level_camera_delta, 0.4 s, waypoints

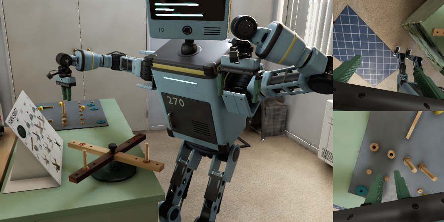R -532 499 1710, -1 100 -1, -80 0 60, 24. L 227 275 1001, -1 100 0, -78 -1 63, 110. Base. Camera 643, 0 31 95, 100 -1 0

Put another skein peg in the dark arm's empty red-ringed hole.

R462508548500500501500 L500499500
